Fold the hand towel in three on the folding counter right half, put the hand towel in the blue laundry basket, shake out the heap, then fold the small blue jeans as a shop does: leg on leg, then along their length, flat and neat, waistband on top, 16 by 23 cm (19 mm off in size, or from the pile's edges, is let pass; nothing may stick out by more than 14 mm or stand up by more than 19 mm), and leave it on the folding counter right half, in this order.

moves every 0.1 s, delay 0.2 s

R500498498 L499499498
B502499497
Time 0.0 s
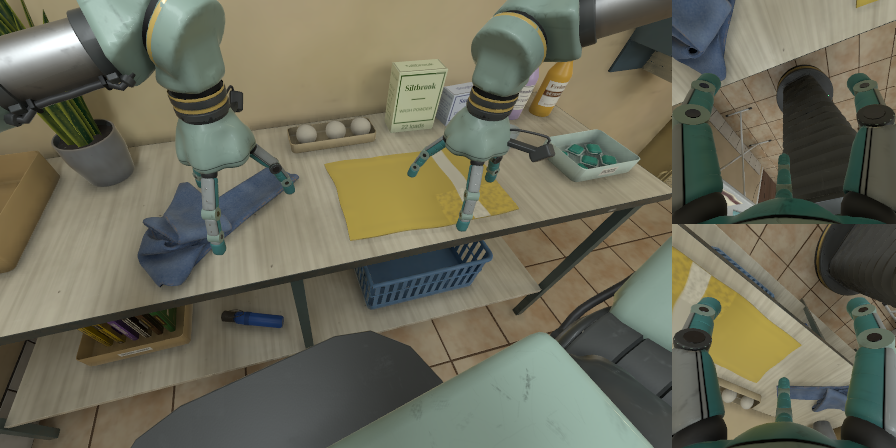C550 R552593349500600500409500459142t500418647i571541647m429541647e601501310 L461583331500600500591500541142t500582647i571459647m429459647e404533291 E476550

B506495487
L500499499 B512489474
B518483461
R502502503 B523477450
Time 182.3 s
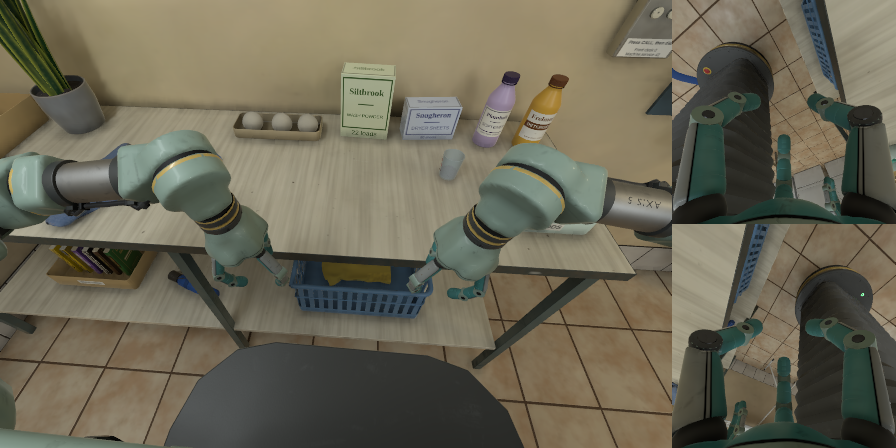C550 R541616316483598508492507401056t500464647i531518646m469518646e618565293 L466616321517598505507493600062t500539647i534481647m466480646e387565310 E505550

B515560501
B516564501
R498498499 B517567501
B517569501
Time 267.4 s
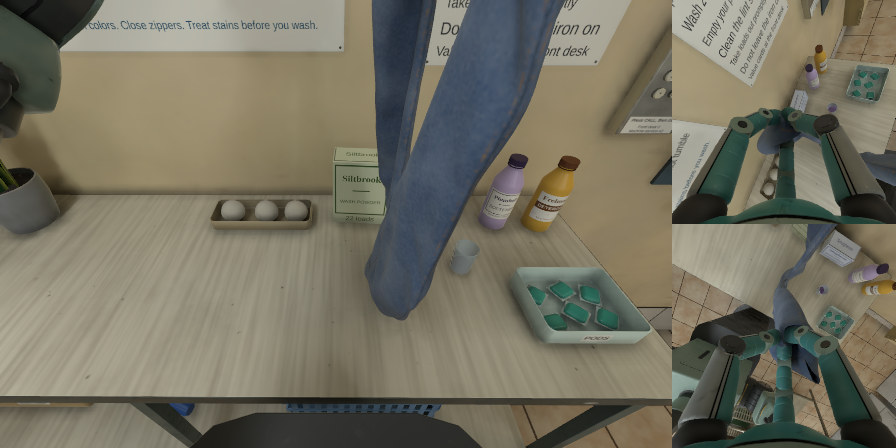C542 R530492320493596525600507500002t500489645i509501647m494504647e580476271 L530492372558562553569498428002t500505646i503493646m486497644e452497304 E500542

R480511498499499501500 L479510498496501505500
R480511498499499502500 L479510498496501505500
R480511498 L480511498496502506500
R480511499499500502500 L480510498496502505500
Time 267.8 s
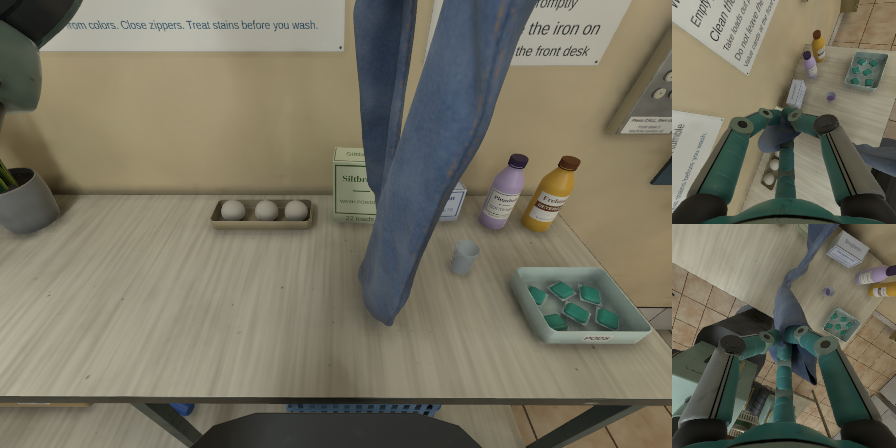C542 R523496320492597524600508501002t500489645i509501647m494504647e578477275 L524496372555567550568498427002t500505646i503493646m486497644e449497305 E500542

R480511498 L480511498496501505500
R480511498498500501500 L480511498496501505500
R480511498 L480511498496501506500
R480511499499500501500 L480510498496501506500
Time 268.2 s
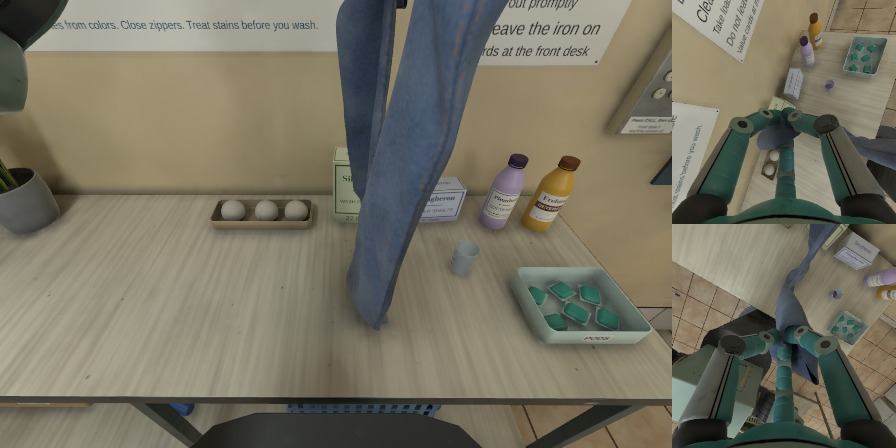C542 R517500320490597523599510501002t500489645i509501647m494504647e577479279 L517500372552572546567499426002t500505646i503493646m486497644e445498305 E500542

R481511499499500501500 L480510498497501505500
R481511499499500502500 L481510498497501505500
R480511498 L481511498496501505500
R480511498499500502500 L480511498496501505500
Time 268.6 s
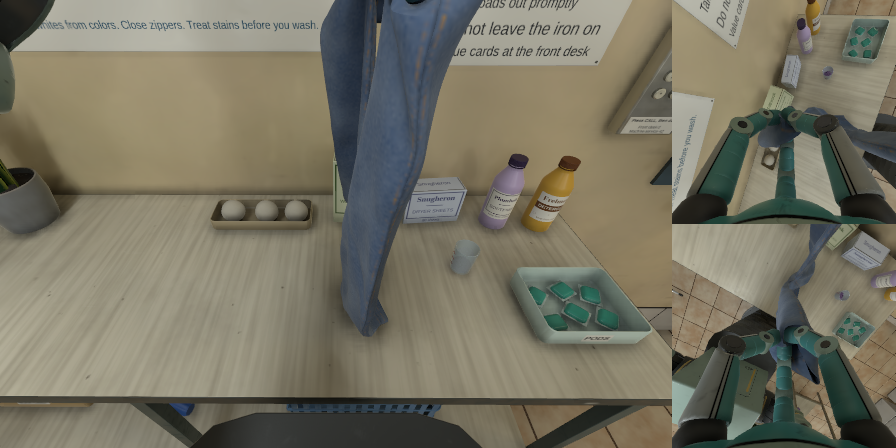C542 R511504320489597522599511501002t500489645i509501647m494504647e574480283 L511504372548577542566500425002t500505646i503493646m486497644e443498306 E500542

R480511498e488509516 L480511498496501505500
R481511498499500501500 L481511497496502505500
R481511499499499501500 L481511498496502506500
R482510499 L482510498496501505500
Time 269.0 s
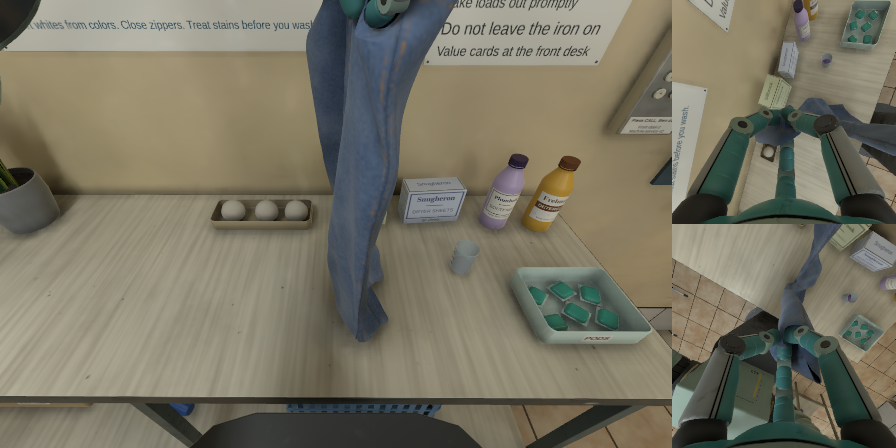C542 R505508320488597521599512500002t500489645i509501647m494504647e571482286 L505508372544581538566500424002t500505646i503493646m486497644e440498306 E500542

R487507499499500501500 L487507498498501504500
R493504498499500501500
hold
R500499498
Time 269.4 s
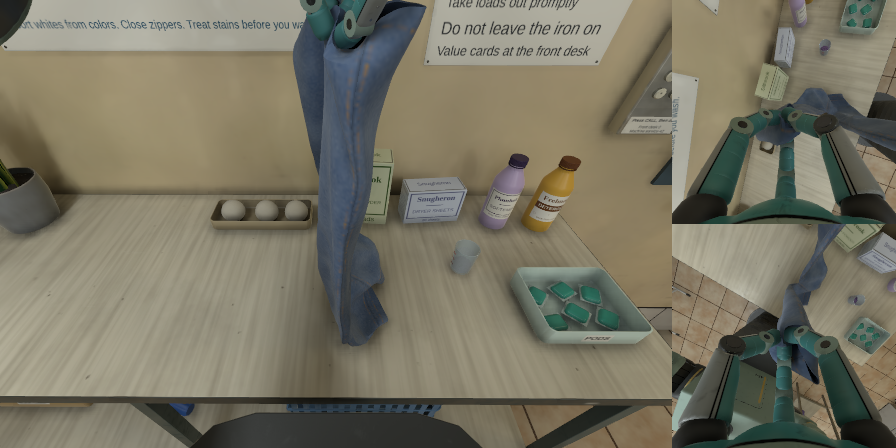C542 R500511320487597519599513501002t500489645i509501647m494504647e568484290 L500511372541584535564501423002t500505646i503493646m486497644e438499306 E500542

hold
hold
hold
hold
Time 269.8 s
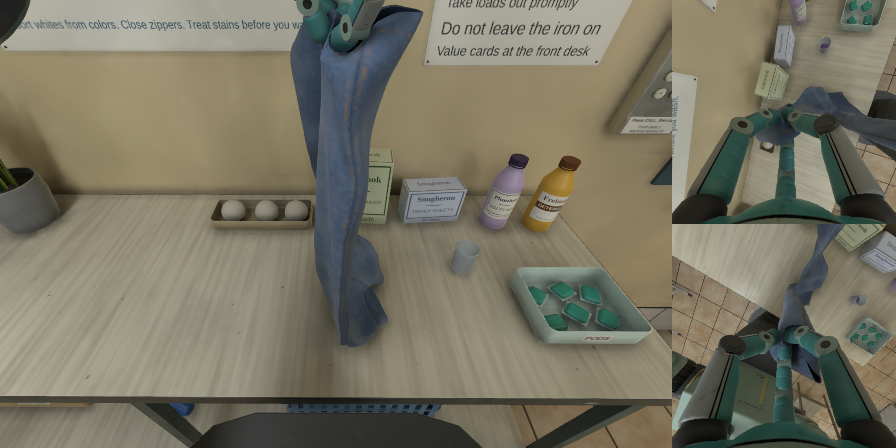C542 R499511320486597519599514501002t500489645i509501647m494504647e567485291 L500511372540585535564501423002t500505646i503493646m486497644e437499306 E500542

hold
R501499498 L501498498
hold
hold
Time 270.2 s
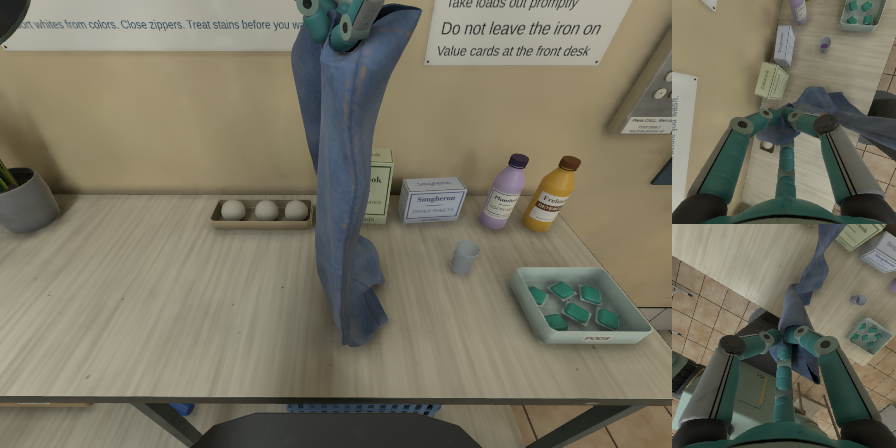C542 R499511320486597519599514501002t500489645i509501647m494504647e568485291 L500511372540585535564501423002t500505646i503493646m486497644e437499306 E500542

hold
hold
hold
hold
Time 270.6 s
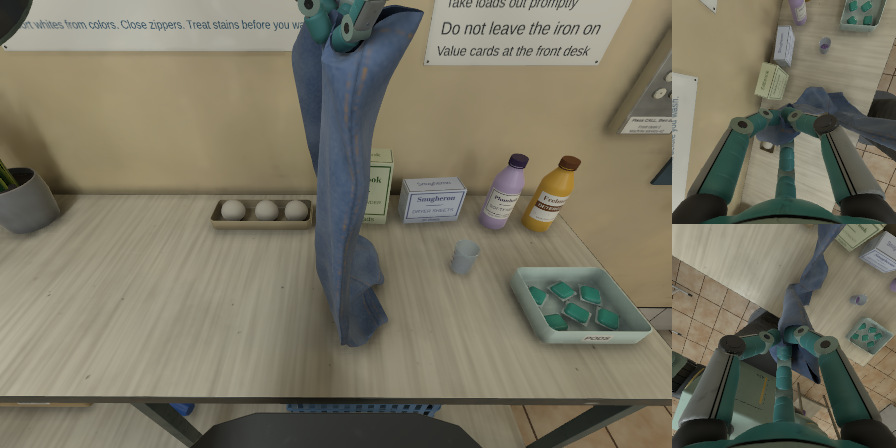C542 R500511320486597519599514501002t500489645i509501647m494504647e568485291 L500511372540585535564501423002t500505646i503493646m486497644e438499306 E500542

hold
hold
hold
hold
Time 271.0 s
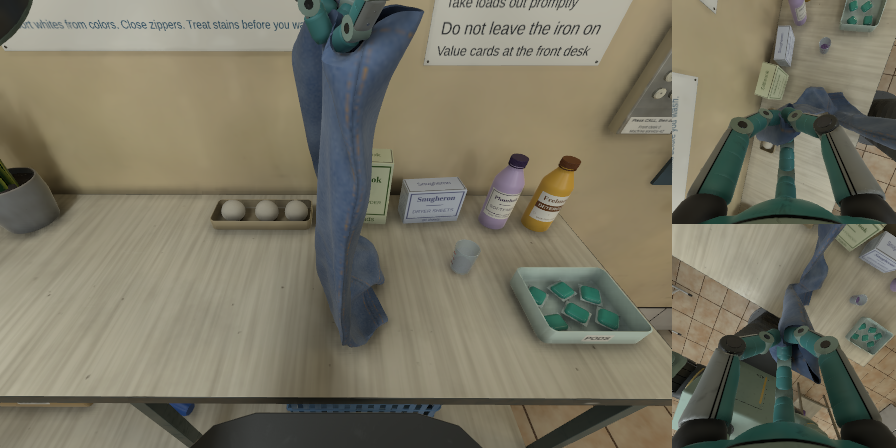C542 R500511320486597519599514501002t500489645i509501647m494504647e568485291 L500511372540585535564501423002t500505646i503492646m486497644e438499306 E500542

hold
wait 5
R498498502501501501500 L497499496497500499500
R496498505502501502500 L495498494495500497500
R494497508503502503500 L493498493494500495500
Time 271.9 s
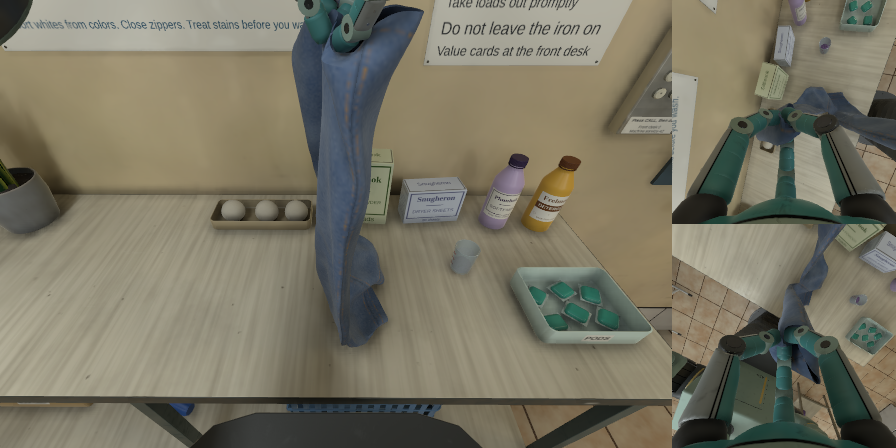C542 R500511320486597519599514501002t500489645i509501647m494504647e568485291 L500511372540585535564501423002t500505646i503492646m486497644e438499306 E500542

R493498509504503503500 L492498493494500494500
R492498509504503503500 L492498493494500494500
R492498509504503503500 L491498492493501495500
R493497508503502503500 L492498492493501495500
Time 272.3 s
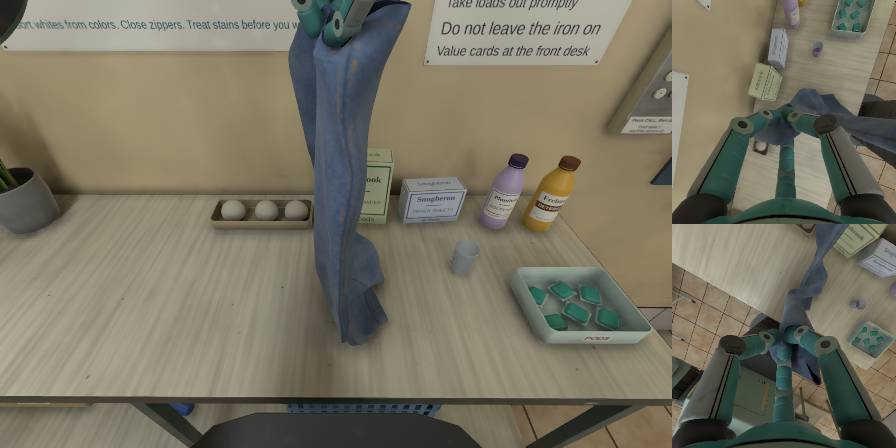C542 R498511323484596522599517499002t500489645i509501647m494504647e567486292 L498511370545585529564493423002t500505646i502492646m486497644e436499306 E500542

R494497509504502503500 L493498492493501495500
R494498509504502504500 L493498492493500494500
R494498509504503504500 L492498493494500494500
R493498509504503504500 L492498492494500494500
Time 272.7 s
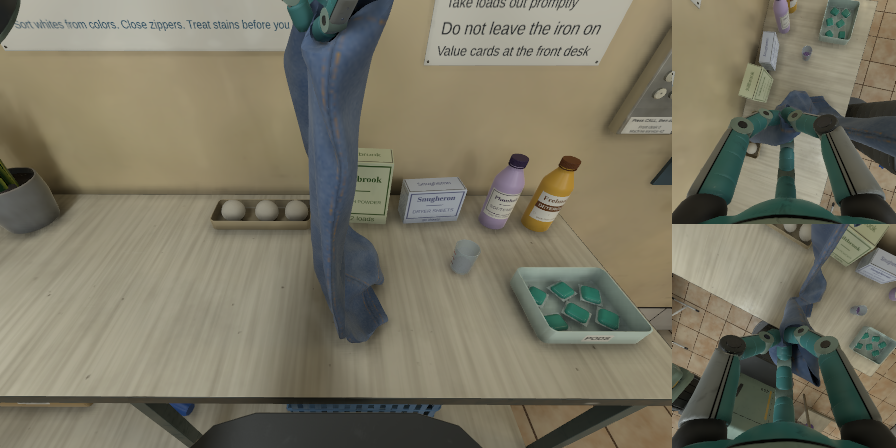C542 R495511326482595526598520497002t500489645i509501647m494504647e566486293 L496511368550584522563483424002t500505646i502493646m486497644e434500307 E500542

R493498509503503503500 L492498492494500494500
R493498509503503503500 L493498492493500495500
R494497508503502503500 L493498493493500495500
R496497505 L495498494495500496500
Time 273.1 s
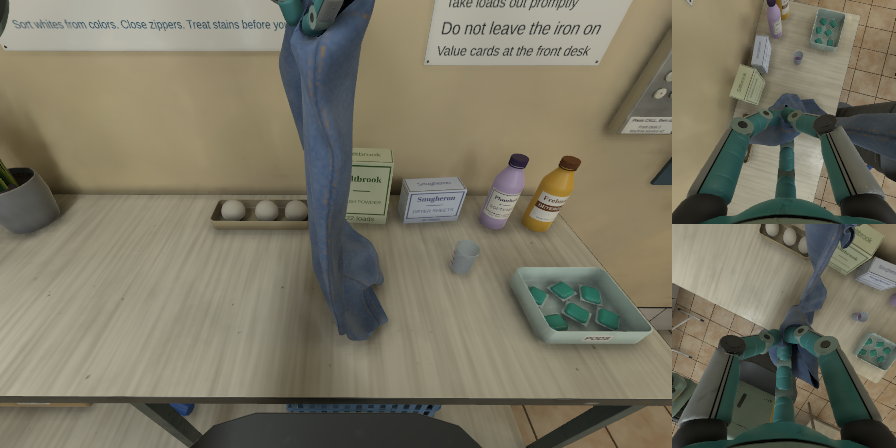C542 R493510330479593531597524495002t500489645i509501647m494504647e566487294 L493510367555582517561474425002t500505646i502492646m486497644e431502307 E500542

R498498502502501502500
hold
hold
hold
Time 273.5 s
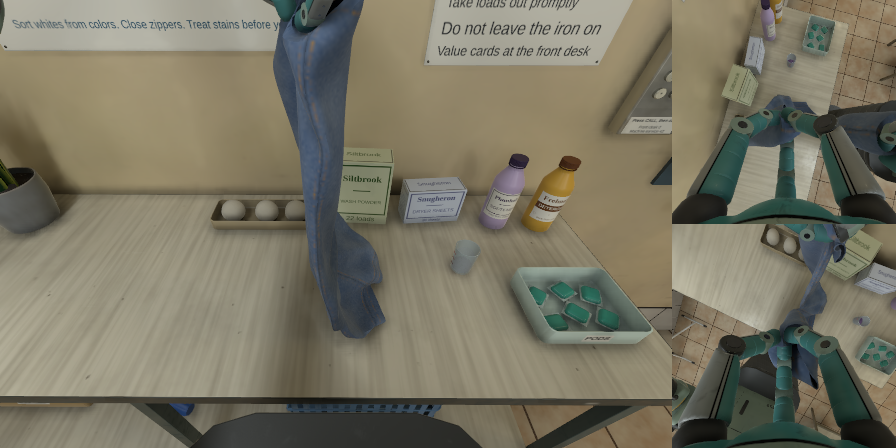C542 R492510332477592533596526494002t500489645i509501647m494504647e565488295 L492510365558580513560468427002t500505646i502493646m486497644e429503307 E500542

hold
hold
hold
hold
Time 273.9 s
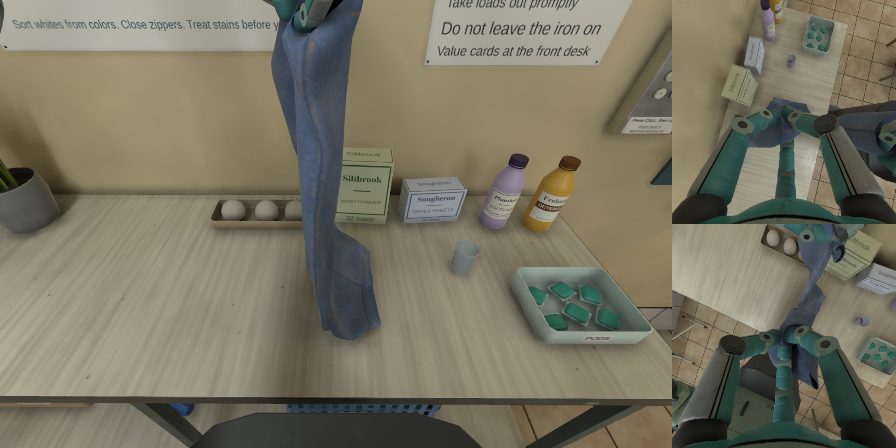C542 R491510332477591533596526494002t500489645i509501647m494504647e565488295 L492510365559580512560468427002t500505646i502492646m486497644e429503307 E500542

hold
hold
hold
hold
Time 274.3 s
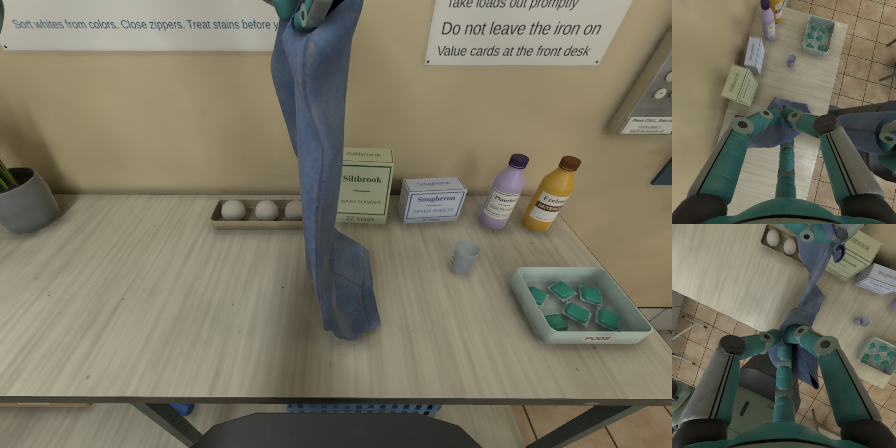C542 R492510332477591533596526494002t500489645i509501647m494504647e565488295 L492510365558580512560468427002t500505646i502492646m486497644e429503307 E500542

hold
hold
hold
hold
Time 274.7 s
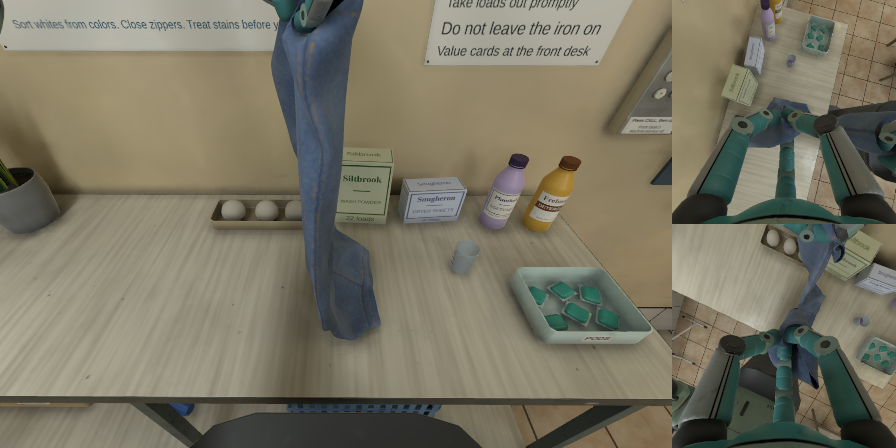C542 R492510332477591533596526494002t500489645i509501647m494504647e565488295 L492510365558580512560468427002t500505646i502492646m486497644e429503307 E500542

hold
hold
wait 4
R495504499 L495505498500500501500
R489510499500499500500 L489511498499500502500
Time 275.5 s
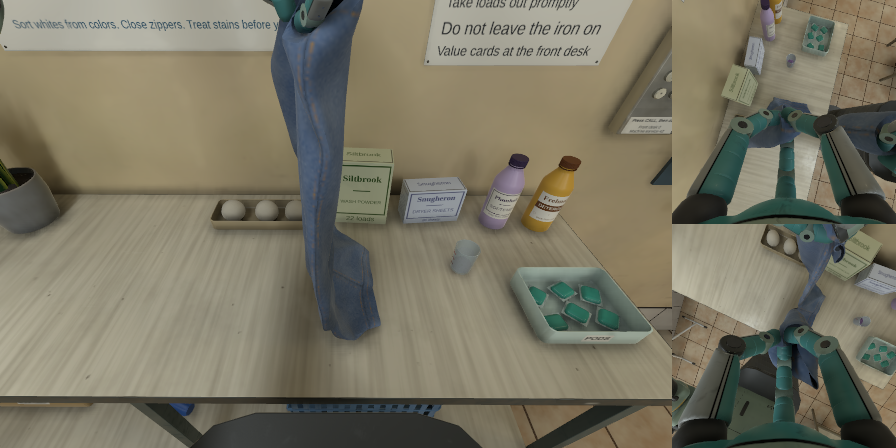C542 R492510332477591533596526494002t500489645i509501647m494504647e565488295 L492510365558580512560468427002t500505646i502492646m486497644e429503307 E500542

R483515499 L483516499498501502500
R481517500499499500500 L480517500498501502500
R480517500 L480517500498501502500
R481517500 L481517499498500503500
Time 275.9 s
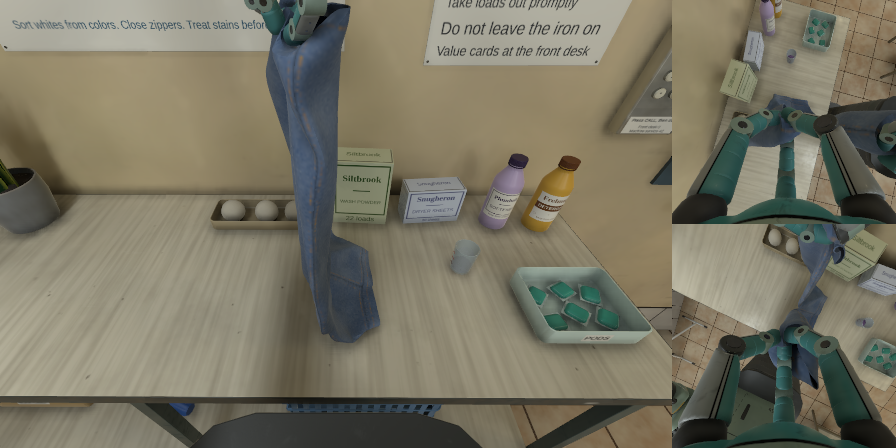C542 R488513332477591533596526494002t500489645i509501647m494504647e563489296 L488513366557581511560468427002t500505646i502492646m486497644e426504308 E500542

R481517499500499501500 L482518499498500503500
R482517498 L482517499498500503500
R482517499499499501500 L482517499498501503500
R482517499 L482517499497501503500
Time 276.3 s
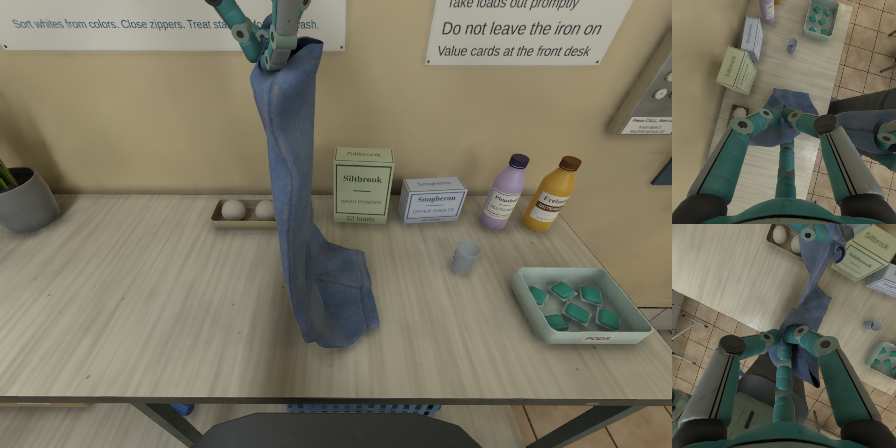C542 R482519333477592532596526495002t500489645i509501647m494504647e559492299 L482519366555583509561468427002t500505646i502492646m486497644e421507308 E500542

R482517500 L482517499
R482517499 L482518500497501502500
R482517499500499501500 L481517500498500502500
R482517499 L482517499498500503500
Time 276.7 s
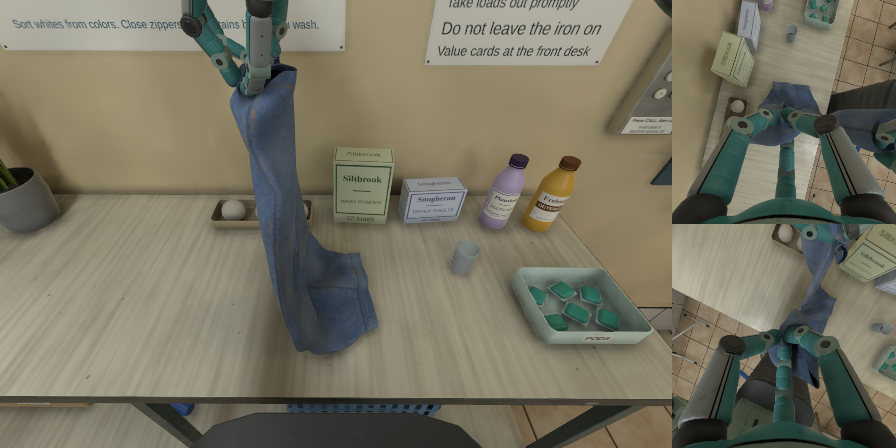C542 R476525333476592531596527495002t500489645i509501647m494504647e555495302 L476525366553585507561468428002t500505646i502492646m486497644e417510308 E500542

R482517500499499501500 L482517499498500503500
R482517499 L483517499498501503500
R482517499499499501500 L483517499498501503500
R482517499 L482517499498501503500
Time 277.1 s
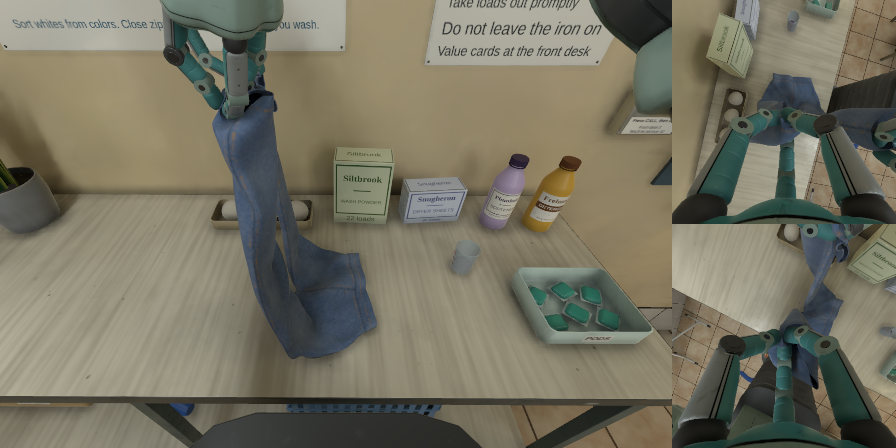C542 R470531333475592530596527496002t500489645i509501647m494504647e551498305 L470531367551586505562468428002t500505646i502492646m486497644e412513308 E500542

R482517499 L482517499498500503500
R482517500 L482517499498500503500
R483517500499499501500e483516509 L482517500498500503500
R484516500e484516509 L483516499498501503500
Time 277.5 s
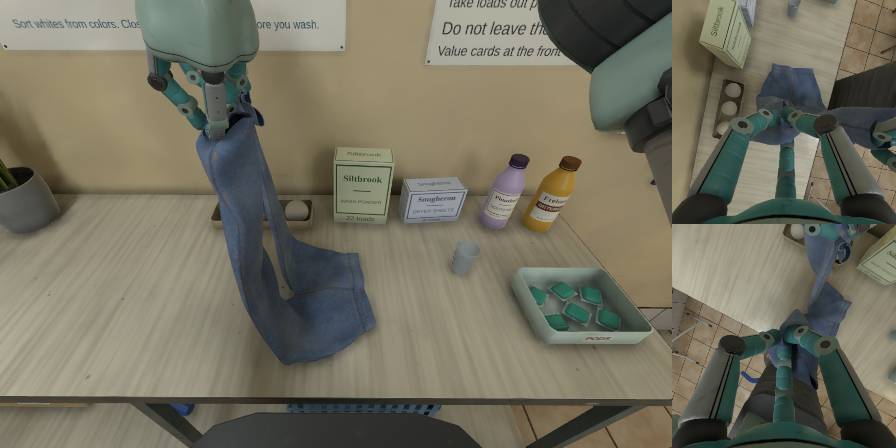C542 R463537333475592529596528496002t500489645i509501647m494504647e546501307 L464537367548588502562468429002t500505646i502492646m486497644e409515308 E500542

R488511499 L489511499498501502500
hold
L499501498
hold
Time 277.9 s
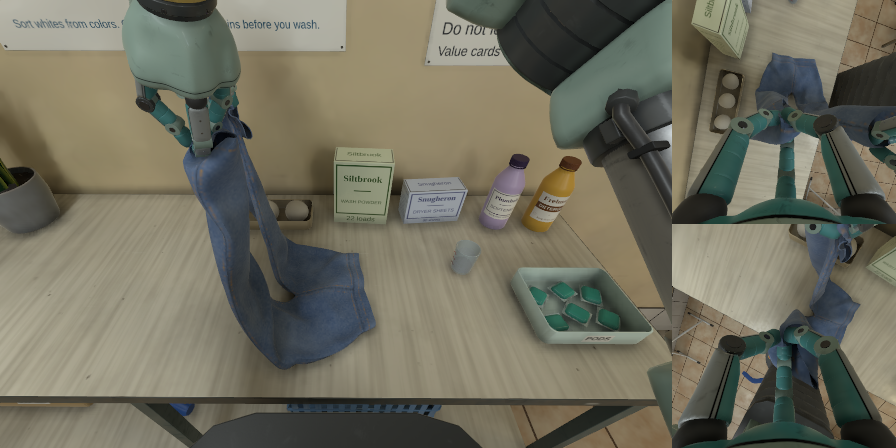C542 R458542334474592528596528497002t500489645i509501647m494504647e542505309 L458542368546589500563468429002t500505646i502492646m486497644e406517307 E500542

hold
hold
hold
hold
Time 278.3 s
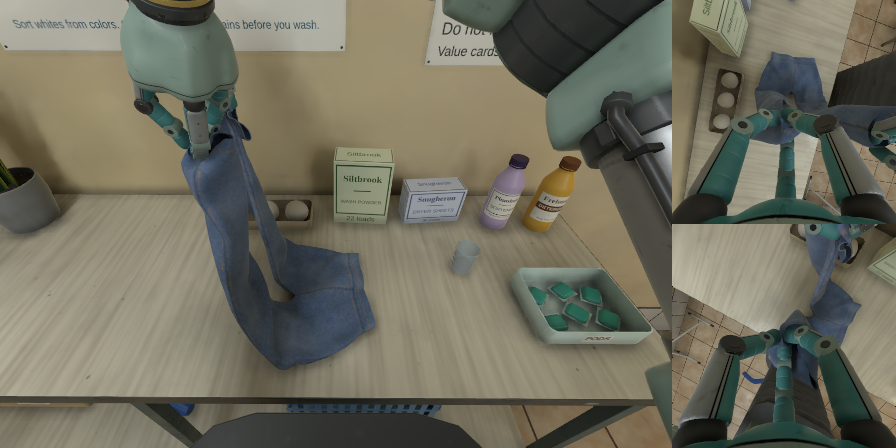C542 R458543334474592528596528497002t500489645i509501647m494504647e541506310 L458543368546589500563468429002t500505646i502492646m486497644e406518308 E500542

R502499499 L502498499
L503498498
L503498498
R503498498
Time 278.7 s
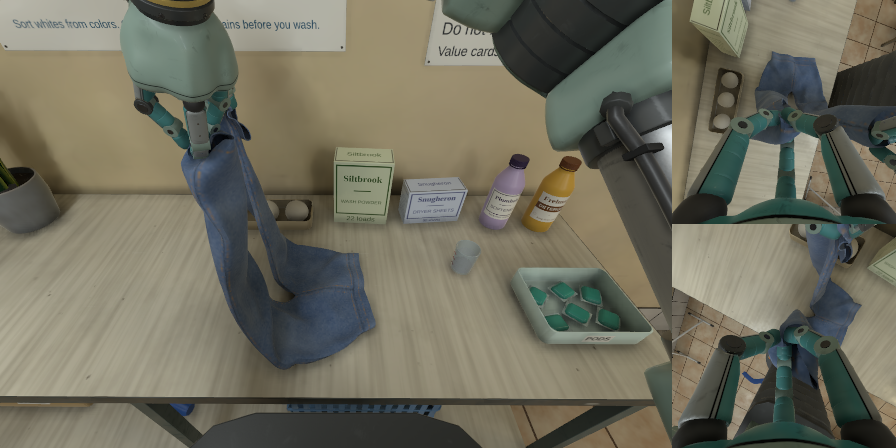C542 R458543334474592528596528497002t500489645i509501647m494504647e541506309 L458543368546589500563468429002t500505646i502492646m486497644e406518308 E500542

hold
hold
hold
R499501498 L499502497501500497500
R497503497500500501500 L496504496502499495500
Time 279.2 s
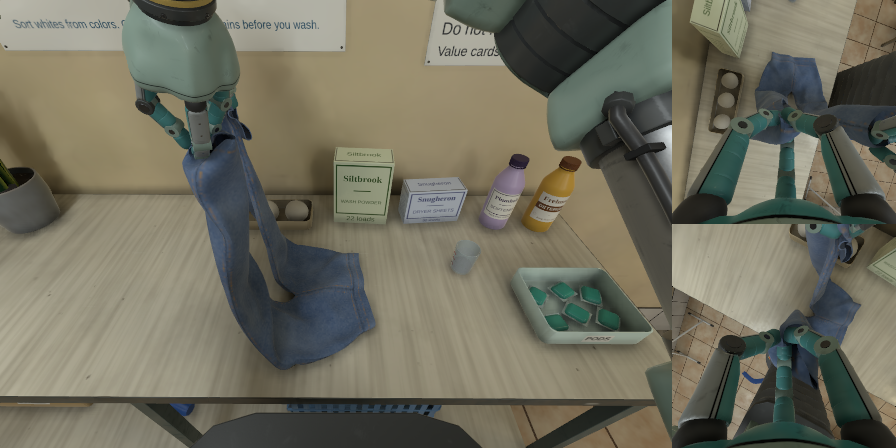C542 R458543334474592528596528497002t500489645i509501647m494504647e541506310 L458543368546589500563468429002t500505646i502492646m486497644e406518308 E500542

R494506497 L493507495503499493500
R493507496500500502500 L492507494504499492500
R493507496 L493507494504499491500e477525496
R494506496500500502500 L493506494504499491500
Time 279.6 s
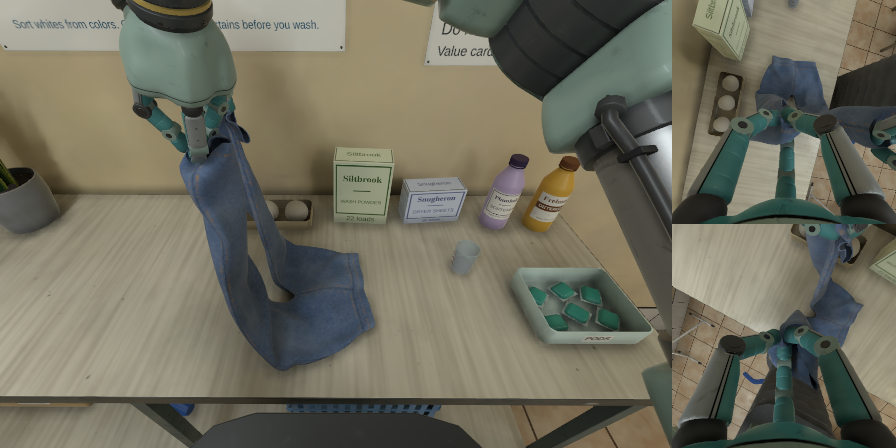C542 R457544334473592528596529497002t500489645i509501647m494504647e540507310 L457544367550587502561466429002t500505646i502492646m486497644e402520307 E500542

R494506496 L494507495504499491500
R495505497500499502500 L494506495504499492500
R496504497 L496504495503499494500
hold
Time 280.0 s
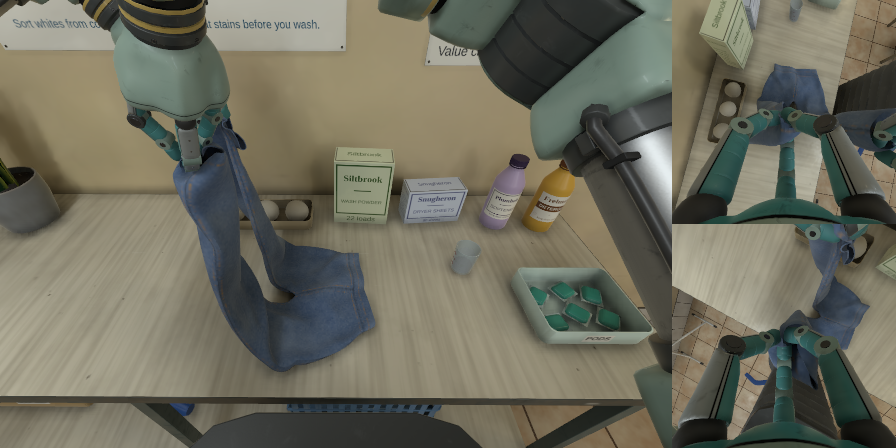C542 R454547333472592528595530497002t500489645i509501647m494504647e540509311 L455547366558581506559463428002t500505646i502492646m486497644e394528305 E500542

hold
hold
hold
hold
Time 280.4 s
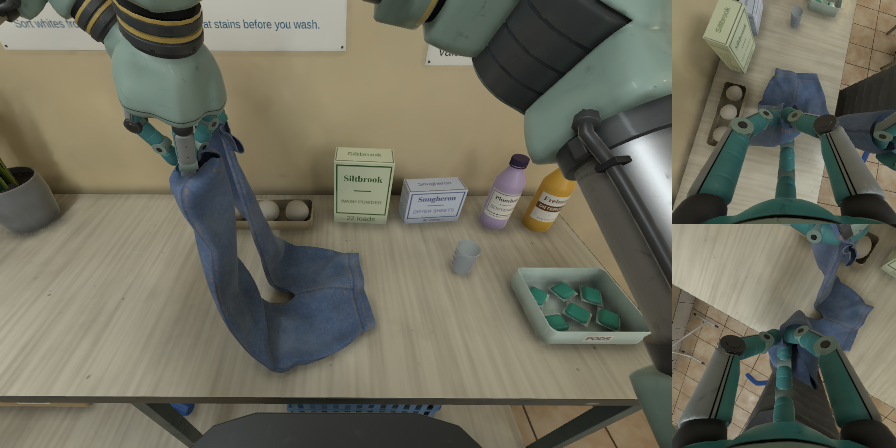C542 R453548333471591528595531497002t500489645i509501647m494504647e539510311 L454548365562578508558462427002t500505646i502492646m486497644e390531303 E500542

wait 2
R502498498
R503498498 L502498499 B500501500
R504498499 L504498499 B500502500
R505499499 L505498498 B500503500
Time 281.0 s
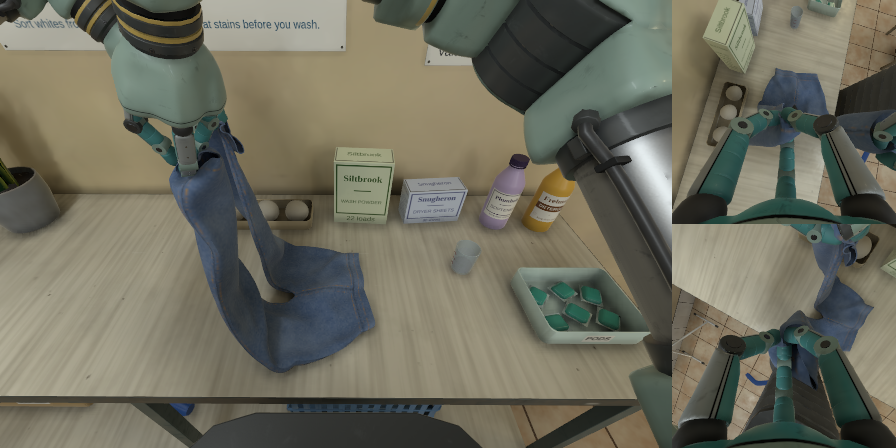C542 R453548333470591528595531498002t500489645i509501647m494504647e539510311 L453548365562578508558462427002t500505646i502492646m486497644e390531303 E500542

R505499499 L506499498 B500504500
R507499498 L506499498 B500505500
R507498498 L508499498 B500505500
R509498498 L508498498 B500506500
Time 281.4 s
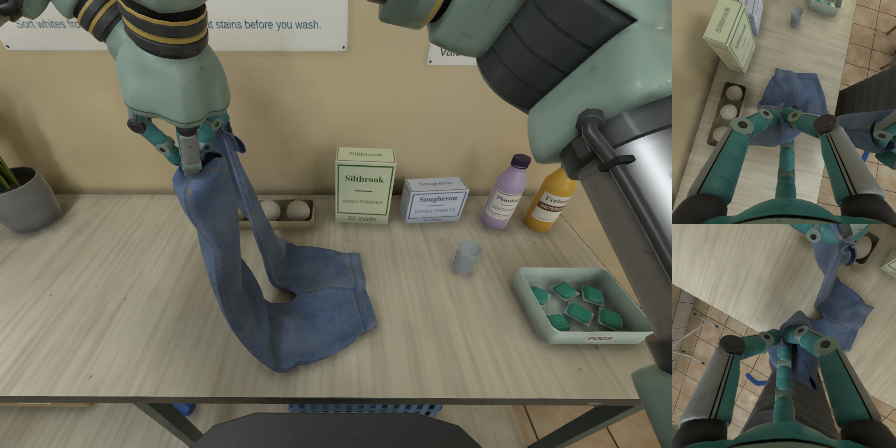C542 R454548333470591528595531498002t500489645i509501647m494504647e540510312 L454548366561578508558462428002t500505646i502492646m486497644e391531303 E500542

R510498498 L510498498 B500507500
R511498499 L511498498 B500507500
R511499499 L511499498 B500508500
R512499499 L512499498 B500509500
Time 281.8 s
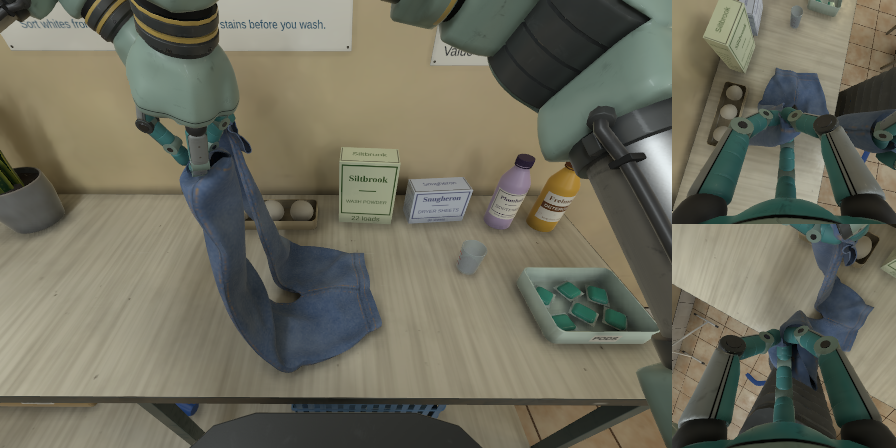C542 R457548332470591528595532498002t500489645i509501647m494504647e542510312 L457547365561578508558462427002t500505646i502492646m486497644e392531304 E500542

R513499498 L513499499 B500509500
R513498498 L513499499 B500510500
R516498498 L516498498 B500511500
R516498498 L516498498 B500511500
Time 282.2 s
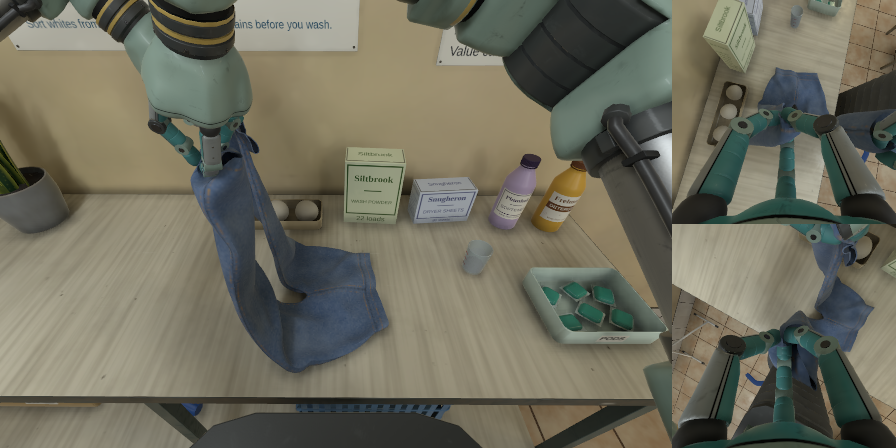C542 R460548333470591528595531498002t500489645i509501647m494504647e546510312 L460548365562578508558462428002t500505646i502492646m486497644e393531305 E500542

R516499498 L516498498 B500512500
R518498499 L518498498 B500513500
R518499499 L518498498 B500513499
R518498499 L518499498 B500513500
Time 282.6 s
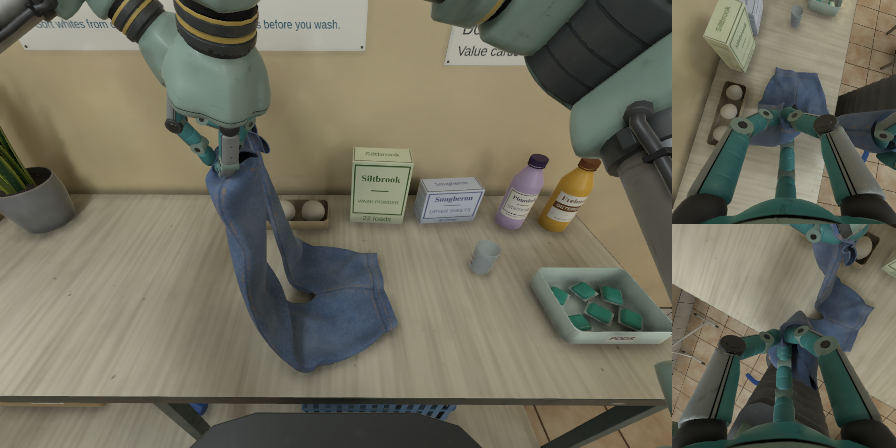C542 R465548332470591528595532498002t500489645i509501647m494504647e550510313 L465548365561579508558462428002t500505646i502492646m486497644e395531306 E500542

R520499498 L520499498 B500514500
R521498498 L520498498 B500515500
R521499498 L521498498 B500515500
R521498498 L521498498 B500516500
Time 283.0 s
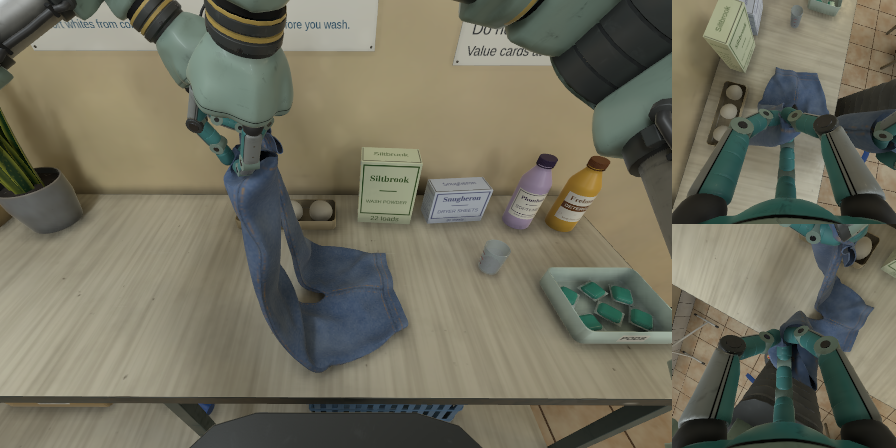C542 R470548333470591528595532498002t500489645i509501647m494504647e556510313 L470548365561578508558462428002t500505646i502492646m486497644e398531308 E500542

R522499498 L522499498 B500516500
R522498498 L522499498 B501516500
R523499498 L523499498 B501516500
R524499499 L524498499 B500517500
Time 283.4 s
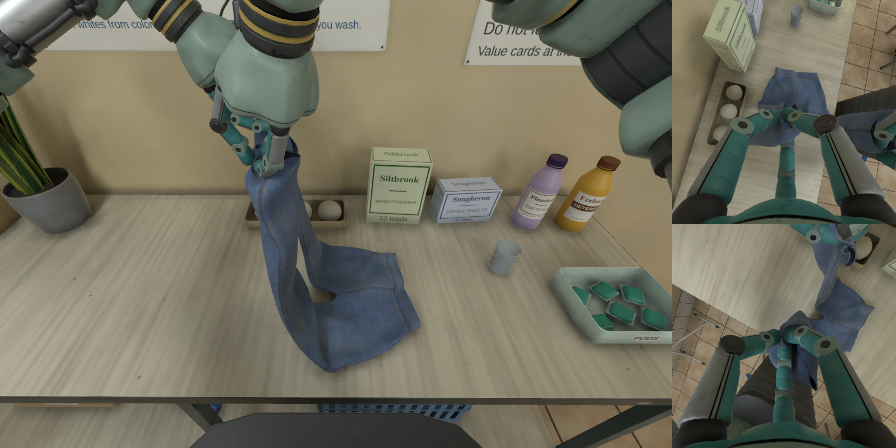C542 R477548332470591528595532498002t500489645i509501647m494504647e562510313 L477548365561578508558462428002t500505646i502492646m486497644e402531310 E500542

R524499499 L524498498 B500518500
R523498498 L523498497 B500518500
R523498498 L523498497 B500518500
R524499498e521507499 L524499498 B500518500
